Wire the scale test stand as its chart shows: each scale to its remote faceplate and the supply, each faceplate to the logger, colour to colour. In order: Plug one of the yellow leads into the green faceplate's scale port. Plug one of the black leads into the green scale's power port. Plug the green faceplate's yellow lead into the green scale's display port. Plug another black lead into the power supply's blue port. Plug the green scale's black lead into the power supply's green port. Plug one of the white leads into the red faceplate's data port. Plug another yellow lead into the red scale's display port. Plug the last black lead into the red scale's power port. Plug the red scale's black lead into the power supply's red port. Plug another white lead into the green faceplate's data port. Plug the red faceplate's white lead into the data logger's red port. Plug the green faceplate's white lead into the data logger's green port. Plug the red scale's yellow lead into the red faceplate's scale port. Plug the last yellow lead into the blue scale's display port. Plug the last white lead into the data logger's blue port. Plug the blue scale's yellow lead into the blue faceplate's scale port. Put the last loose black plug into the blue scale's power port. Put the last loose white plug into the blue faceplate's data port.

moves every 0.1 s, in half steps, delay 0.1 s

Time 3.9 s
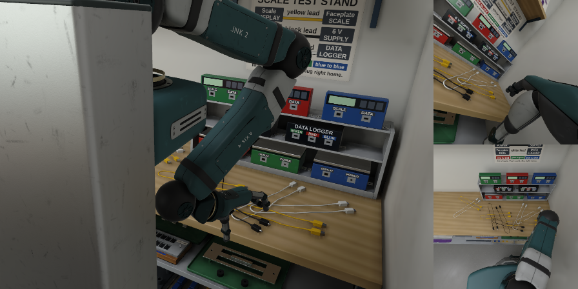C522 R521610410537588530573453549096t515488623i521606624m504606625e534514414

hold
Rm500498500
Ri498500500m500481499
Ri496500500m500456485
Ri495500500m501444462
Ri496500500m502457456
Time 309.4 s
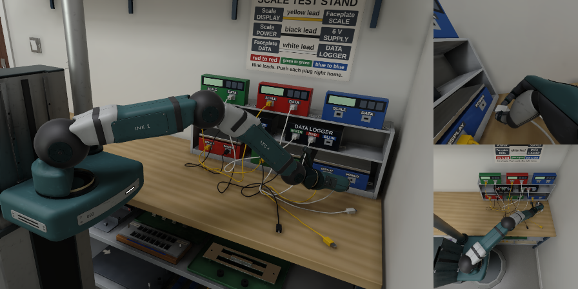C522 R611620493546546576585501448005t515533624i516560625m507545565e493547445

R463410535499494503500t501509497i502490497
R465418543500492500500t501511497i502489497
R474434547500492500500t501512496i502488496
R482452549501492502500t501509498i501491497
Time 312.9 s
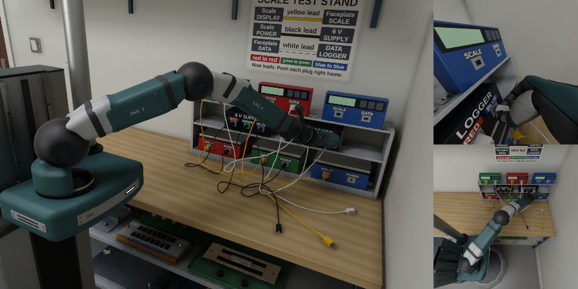C522 R605598516535551578591501459003t516534624i516560625m507545563e487537452

R500500507512504497500t504525490i505475489
R501502506519506496500i505474488
R501502506512504497500t504526490
R501500509i505474488
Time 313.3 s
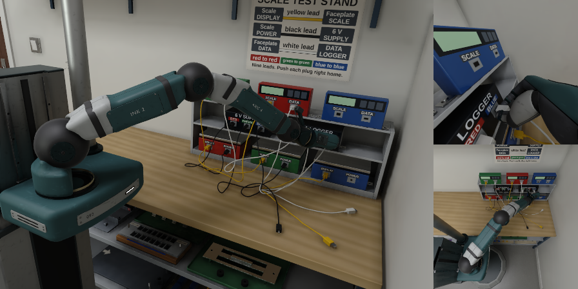C522 R605598516538544581590503456003t515535624i516559625m507545563e487538452

R502500511t504526489
R504500514500498500500
R505500516
R503500517
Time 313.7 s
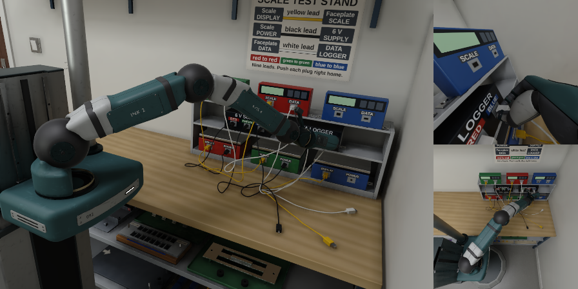C522 R605598517538543582590503457002t515535624i516560625m507545563e487539453

R503500517
R503502517
R503502517
hold
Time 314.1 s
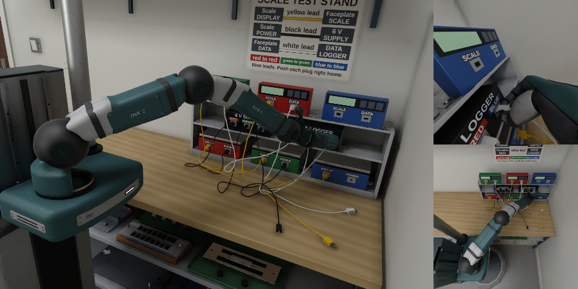C522 R606598518538543582590503457002t515536623i516560625m507545563e487539453

hold
R503502512t502517494i503482493
R501500509t501504499i501495499
R501500509t500498500i500501500
R502502508t500496500i500503500
R503502505t501492500i500506499m500500501
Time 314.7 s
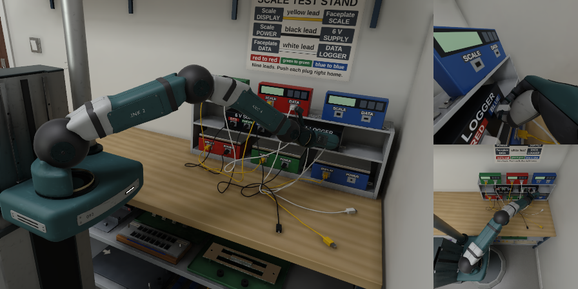C522 R605598518538543582590503457004t514534624i515562625m507545563e487539453

R500502504t501497500i500502500m500499503
R497498499t501493501i500508501m500499505
R494496490500500500500i500508501
R489494477500502500500i500507501m500498505
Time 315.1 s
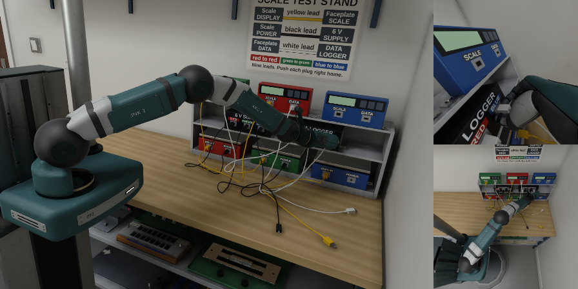C522 R605598518538543582590503457013t515528624i515567625m507544567e487538453

R482490464500504500500i500501500m499500506
R476488454497502499500t500499500m499500506
R473490446490502499500t500499500i500498500
R468496433480500498500
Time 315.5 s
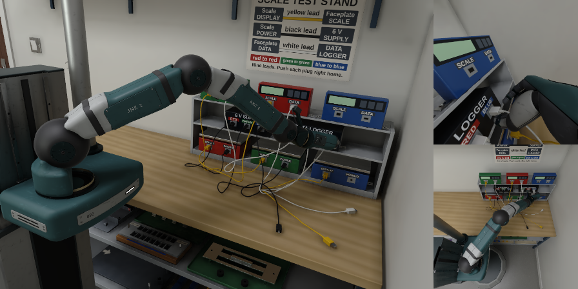C522 R601596509540544580589501455017t515525624i515571626m506543573e484528448

R466502421472498495500
R465504419467496496500
R466506421464494498500
R466504434462490494500
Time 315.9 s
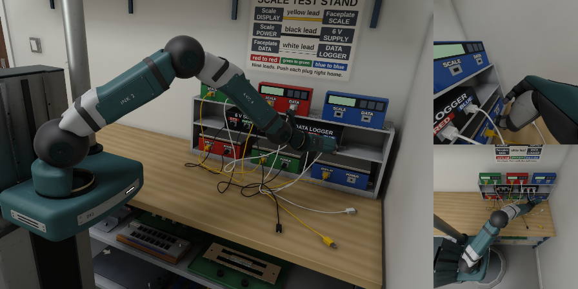C522 R594597492540559570590489457017t515525624i515570626m506543574e479518441

R464502447457486490500
R454504457446478483500
R445506460433470476500
R440512461422464473500
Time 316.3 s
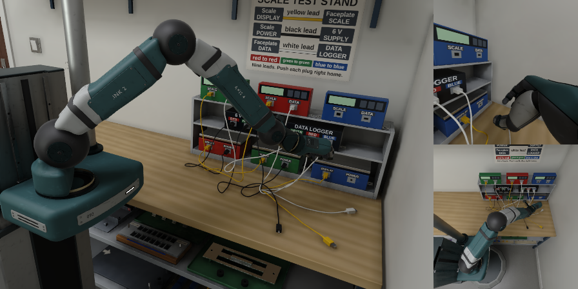C522 R584599479540577550592467478017t515525624i515570626m506543574e473510437

R439520463418462471500
R439528463416462470500
R438530464416462470500
R438532464416462470500
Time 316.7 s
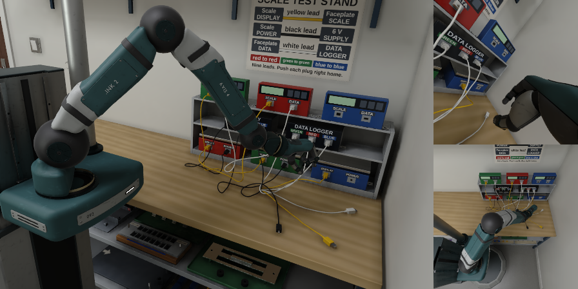C522 R572604469550586510581450530017t515525624i515570626m506543574e468505435

R437534463416464470500
R438532462419466473500
R443528461425470474500
R457520470444478479500
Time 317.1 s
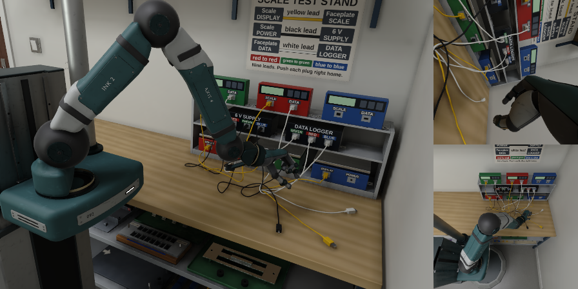C522 R558610460569568477557468576017t515525624i515570626m506543574e466503435

R475514480465486488500
R489508488483494494500
R494504494493498500500
hold
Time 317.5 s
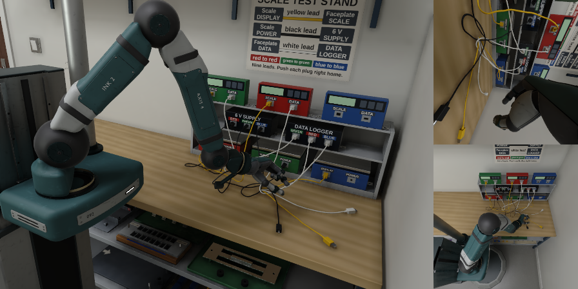C522 R554612456577555469547483586017t515525624i515570626m506543574e467504435

R500500500500500500500
hold
hold
hold
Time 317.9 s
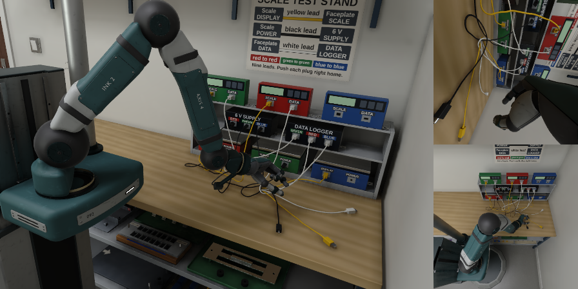C522 R554612456577556469547483587017t515525624i515570626m506543574e467504435

R513498490502504503500t500499500
R528500481503508510500
R547510470508514518500
R565522460512520525500
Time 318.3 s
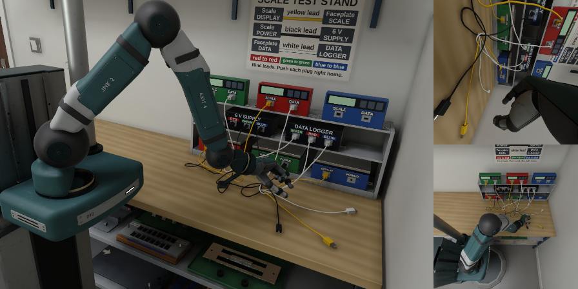C522 R559613452571562466553484583018t515524624i515570626m506543574e468504433

R576538456514524531500
R579550452515526533500
R579556452516526532500
R577558453516526532500
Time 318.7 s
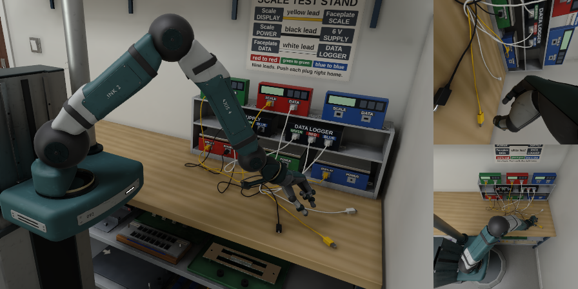C522 R575624442547580464571490570018t515524624i515570626m506543574e478513429

R573552455514526529500
R566544459512522525500
R547530470507516517500
R527516482505510509500
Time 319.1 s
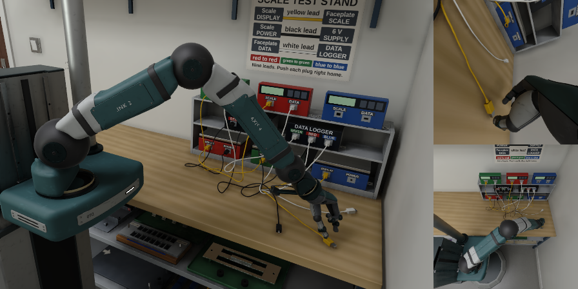C522 R588634433525590465582499557018t515524624i515570626m506543574e488526426

R514506492
R507502496501502502500
R502502499
hold
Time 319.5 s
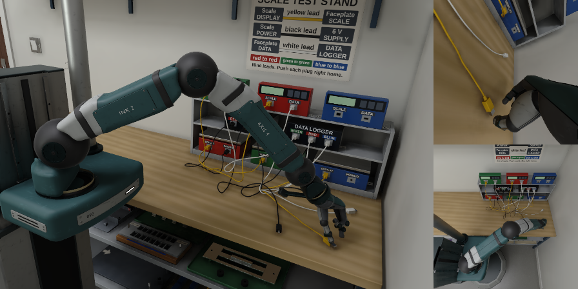C522 R590635432522591466584500555018t515524624i515570626m506543574e489528426

hold
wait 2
R497502502494494494500
R494504506489486488500
R490508510481476479500
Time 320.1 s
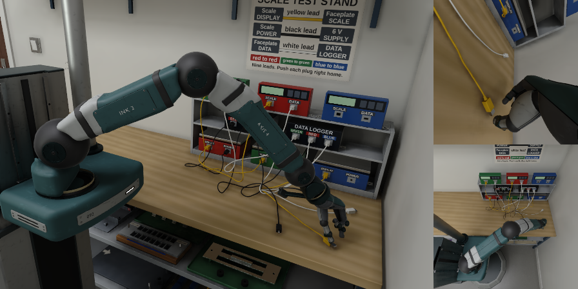C522 R590636432526590464582499558018t515524624i515570626m506543574e489528426

R485512513472468472500
R483514514470468471500
R485516513471472473500
R487520510480480482500
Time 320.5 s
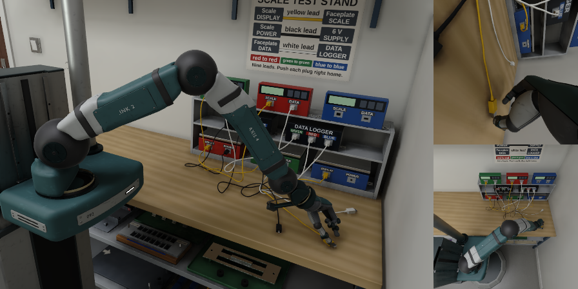C522 R588637435551574456567498574018t515524624i515570626m506543574e489528428

R491522508490490490500
R494518506495496496500
R498510504t500505500i500494500
R498506501
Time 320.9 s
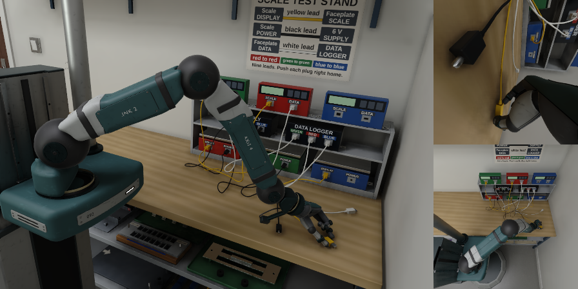C522 R586641437559567454561500579018t515524624i515570626m506543574e490531429

Rt500505500i500493500
Rt500505500i500493500
Rt500504500i500492499
Rt500504500i501492499
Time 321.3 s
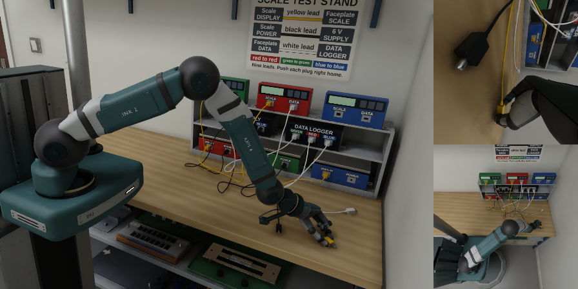C522 R586642437559567455561500579009t515530624i515563626m506543574e490531429

hold
Rt501505498i501493498m500500499
Rt501511497i502488496m500500497
Rt502515495i503485494
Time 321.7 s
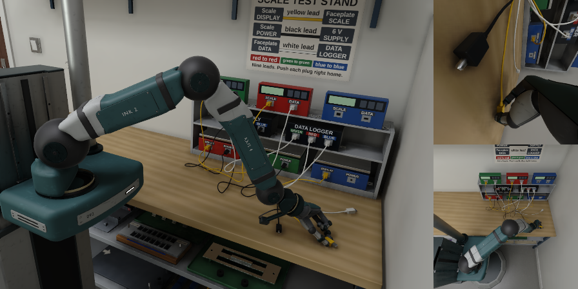C522 R586642437559567455561500579006t515531624i516560626m506543574e490531429

Rm500500497
Rt502515495i502486495m500500497
Rm500500497
Rm500500497
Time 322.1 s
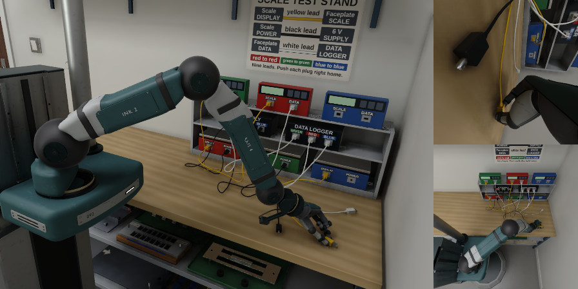C522 R586642437559567455561500579004t515532624i516558625m506544570e490531429

Rm500500497
R500500500
R500492500m500500497
R501480502502502499500t502512496i502488496m500500497
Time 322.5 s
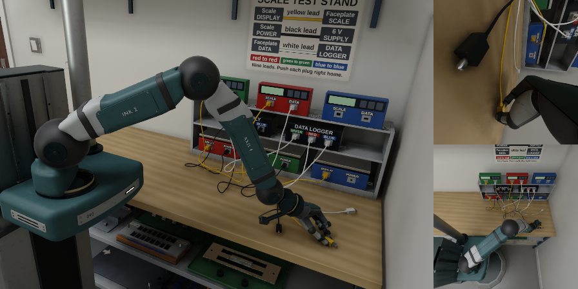C522 R586641437559567455561500579004t515532624i516558625m506544567e490530429

R502462503512508497500t502508498i501493498
R502448508527514494500t502507499i501494499m500501498
R504440514542522489500
R507438519556526486500
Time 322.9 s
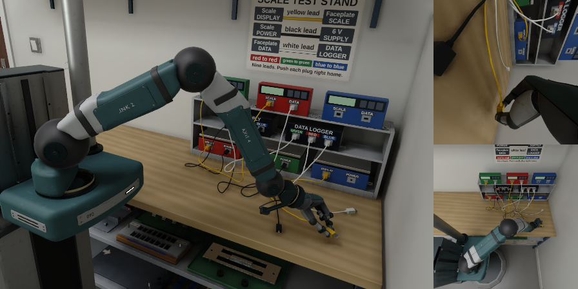C522 R586631439558572462569482571006t515531624i516559626m506545564e487524429

R506440522566528482500t501508498i501492498
R506442522571526482500t501509497i501491497
R506442522572524484500t502511496i502489496
R506442522574520485500t502512496i502488496
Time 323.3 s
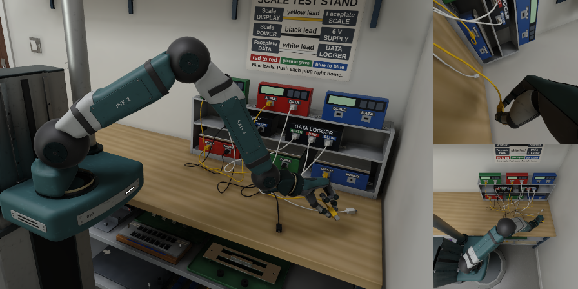C522 R588618445562578490575445536005t515531624i516558626m506545563e484520429

R508440526574516485500t502514496i502488496m500500499
R506442527574512485500t503516495i502487495
R506442527576508484500
R507442528576504484500
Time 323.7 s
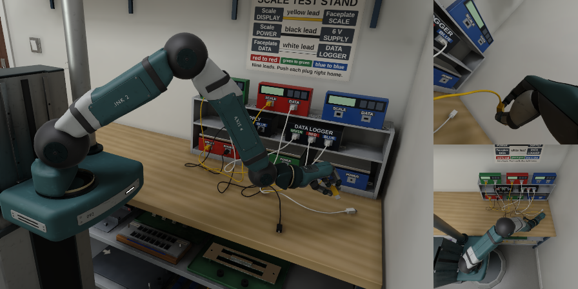C522 R590605452571566525569428492005t515532624i516558625m506545563e483519430

R508444530575500486500
R508446530577496485500
R508446530577492485500
R511448531576488488500
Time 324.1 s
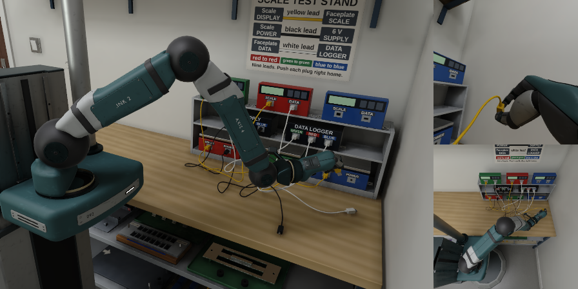C522 R592591460575534557563438454005t515532624i516558625m506545563e484522432

R514454536575484489500
R516458539574480487500
R518462543572476488500
R521466544571472491500
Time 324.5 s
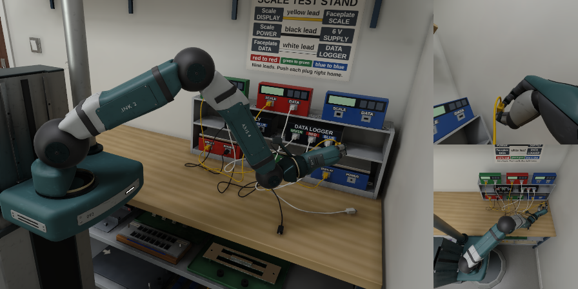C522 R595580469566490575568464436005t515532624i516558625m506545563e488529436

R523466547569468492500
R523468551565466492500
R528476560552468493500t501514496i502485495
R533484569537474497500
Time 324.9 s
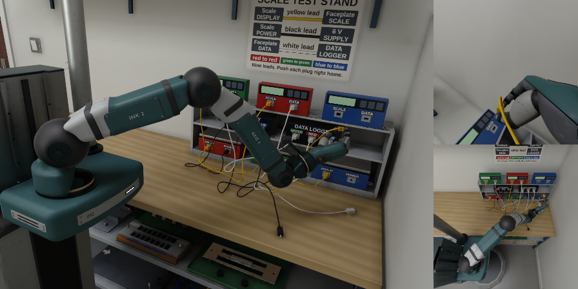C522 R599572481546451574581489443005t515532624i516558625m506545563e492542442

R536496574521480500500
R539504575507488500500t503516496
R535508565500492500500
R530508552498496501500
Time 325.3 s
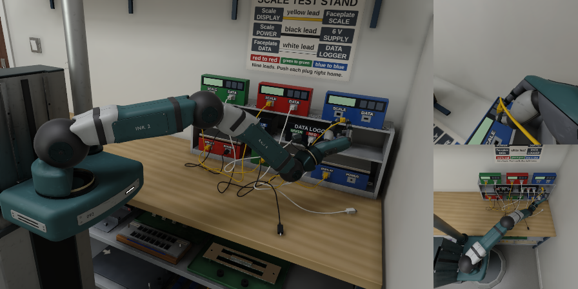C522 R607571497536443574587493452005t513531625i516557626m506545562e494558448

R527510542498496501500
R525508534t503517495i503484494
R519508521
R511504512498500501500
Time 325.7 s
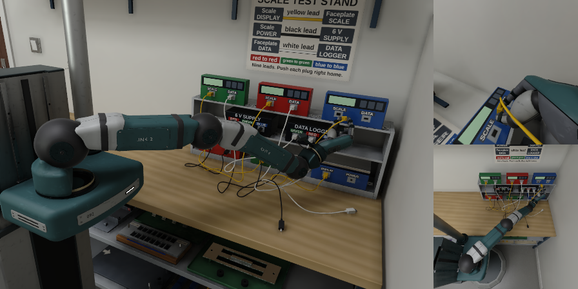C522 R612573505534443575589493454005t513531625i517557626m506545562e494572451

R506502506t503515496i502487495
Rt503510497i501491497
Rt502509498i500492498m500500501
hold
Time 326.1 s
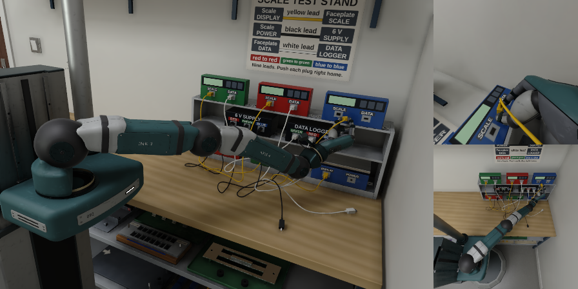C522 R613574506534444575589493454005t513531625i517557626m506545563e494575451

hold
Rt503510498m500500501
hold
hold
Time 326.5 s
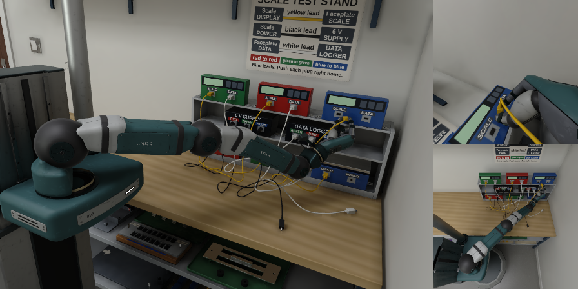C522 R613574506534444575589493454005t513531625i516557626m506545564e494574451

hold
hold
hold
hold
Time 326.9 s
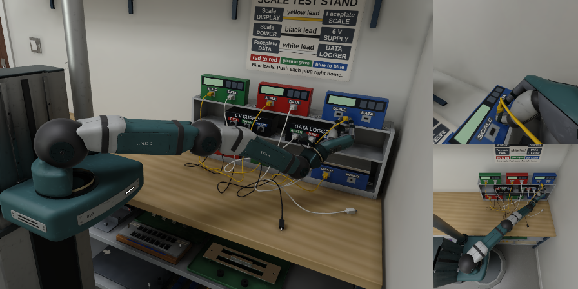C522 R613574506535444575589493454005t513531625i516557626m506545564e494574451

hold
hold
hold
hold
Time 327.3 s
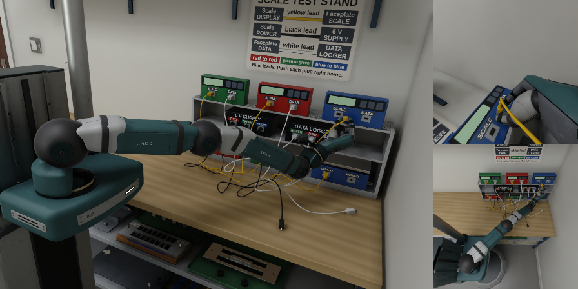C522 R613574506535444575589493454005t513531625i516557626m506545564e494574451

hold
hold
hold
hold
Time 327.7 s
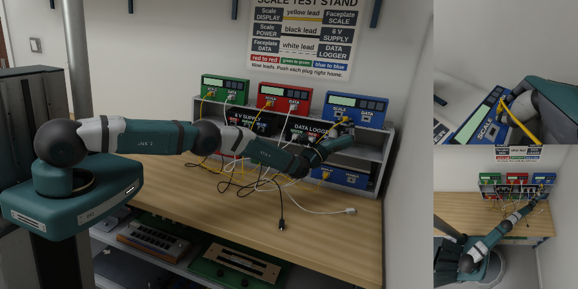C522 R613574506535444575589493454005t513531625i516557626m506545564e494574451

hold
hold
hold
hold
